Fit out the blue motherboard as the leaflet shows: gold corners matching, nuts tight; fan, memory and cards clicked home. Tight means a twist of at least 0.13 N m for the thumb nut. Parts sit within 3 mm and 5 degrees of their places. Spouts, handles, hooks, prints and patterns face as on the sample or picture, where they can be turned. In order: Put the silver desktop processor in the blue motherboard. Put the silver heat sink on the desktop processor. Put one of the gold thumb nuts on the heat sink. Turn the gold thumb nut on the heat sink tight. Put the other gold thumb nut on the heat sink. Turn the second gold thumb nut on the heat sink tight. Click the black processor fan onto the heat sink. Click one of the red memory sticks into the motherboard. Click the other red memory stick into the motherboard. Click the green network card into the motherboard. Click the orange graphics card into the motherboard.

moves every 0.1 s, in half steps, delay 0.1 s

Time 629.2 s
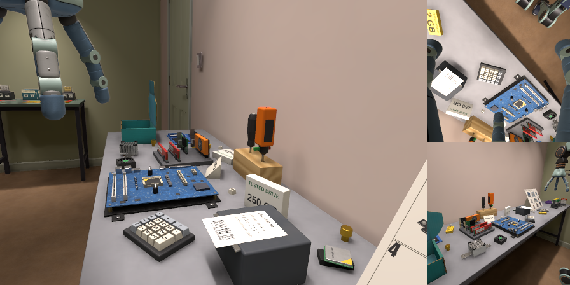C514 R453507323501600500441500581142t500418647i571541647m429541647e370419321

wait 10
B504502495
B515508482
B528515465
B540520450
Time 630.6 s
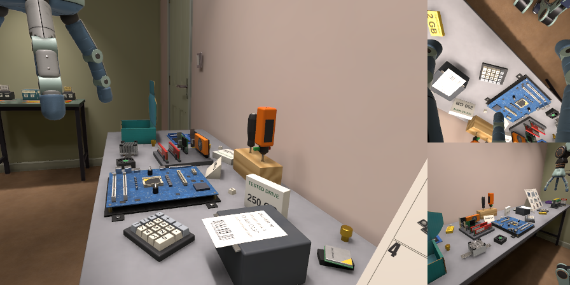C514 R455507323501600501444500583142t500418647i571541647m429541647e371419323

B549523440
B552524438
B548523443
B540519452
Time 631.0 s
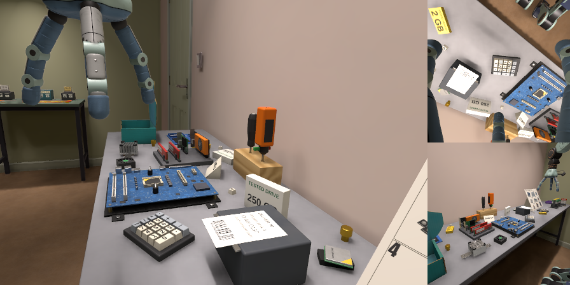C514 R467507329501600500459500591142t500418647i571541647m429541647e383419341

B528514464
B514507481
hold
hold
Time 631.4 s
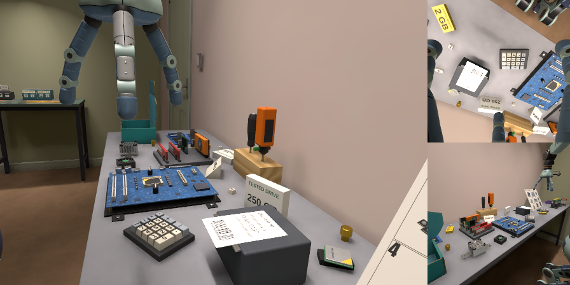C514 R473507330501600500468500595142t500418647i571541647m429541647e393419352

hold
hold
hold
hold
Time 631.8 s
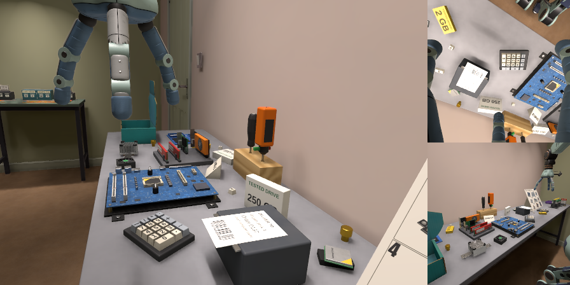C514 R473507329501600500468500595142t500418647i571541647m429541647e392419351

R517510503500496500500t500502500i498499500m502499500
R539522507499492498500t500512500i490494500m510494500
R565534510499486498500i490494500m510494500
R582544513499480498500t500510499i491495499m509495499
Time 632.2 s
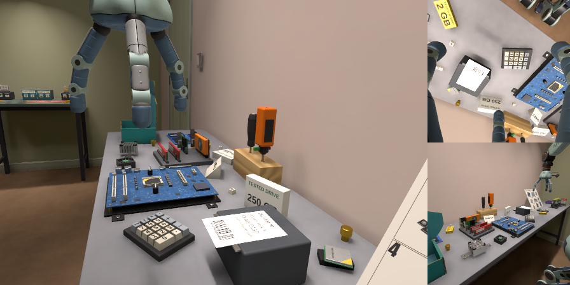C514 R478510330502600500464501593132t500426647i564537647m436537647e396419351

R589548514498476496500t500507499i491495499m509495499
R593550517497474495500t500505500i490495500m510495500
R596550518497472495500t500505500i489494500m511494500
R595548516497472495500t500506500i489494500m511494500
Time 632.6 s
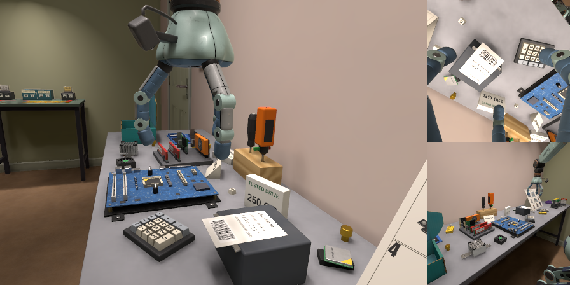C514 R495519333503600499450503586111t500435646i554531646m446531646e414424348

R595548516497470495500t500508500i490494500m510494500
R597548517497470495500t500508500i490494498m510494498
R597546517497470495500t500509500i490494494m510494494
R597546517497470495500t500509500i491494492m509494492
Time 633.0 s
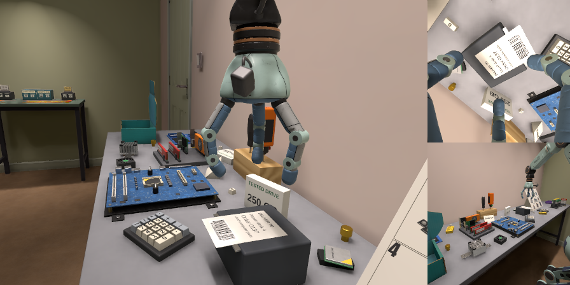C514 R516529336505600497432506573085t500443646i541524646m459524646e433434347

R597548517497470495500t500509500
R594550514497470495500t500512495
R591554513496472495500t500510493i499500500m501500500
R590558511496474495500t500508500i491495497m509495497
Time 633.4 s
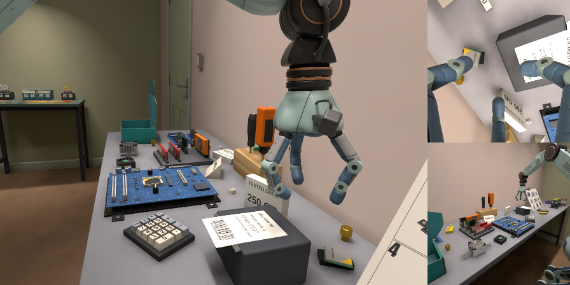C514 R539541340509600496416509554061t500458644i532518638m468518638e450449347

R582560509496476497500t500500501i500501500m500501500
R571562508498480496500t500503498i498499499m502499499
R547554506498486496500t500510494i492496497m508496497
R526544503498490496500t500501496i503501501m497501501
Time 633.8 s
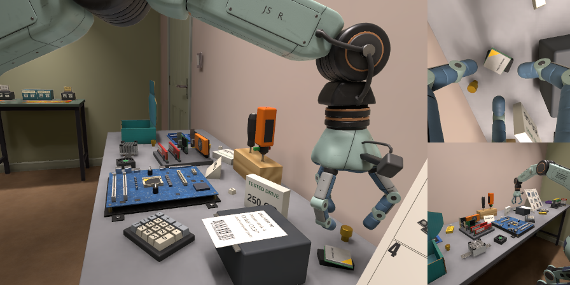C514 R556554342510599496409511539053t500463641i529517637m471517637e464470347

R512524501
R504508498i507504502m493504502
hold
hold
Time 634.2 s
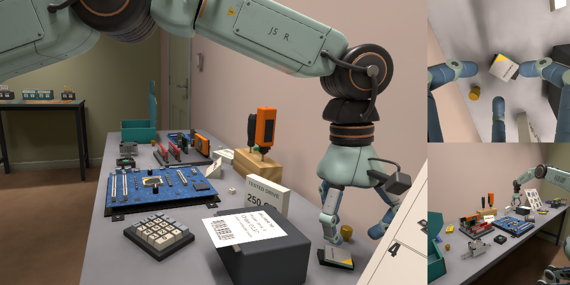C514 R558559342512599495408513536057t500463639i531518638m469518638e466476347

R504518503
R508536503
R508544503
R507540501
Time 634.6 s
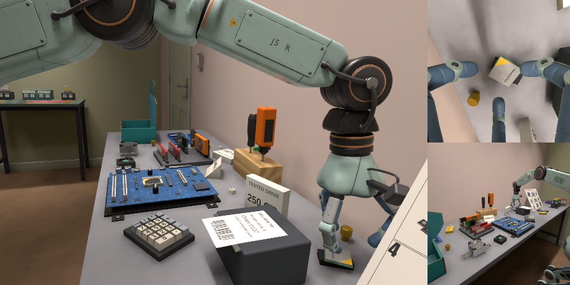C514 R559564343512599495408513536058t500463639i532519638m468519638e467479347

R504534500
R504524500
R502516499
R502512499
